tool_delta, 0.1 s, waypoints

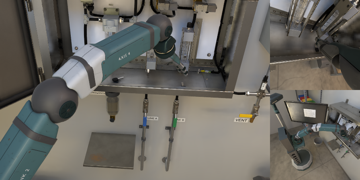R 113 510 819, -17 98 -8, 73 18 66, 31, tips 58 102 74, 27 143 97, 4 153 103. Camera 584, 2 55 83, 100 -3 0

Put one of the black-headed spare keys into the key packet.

R517514524505509512499t497502500i500499501m500500500
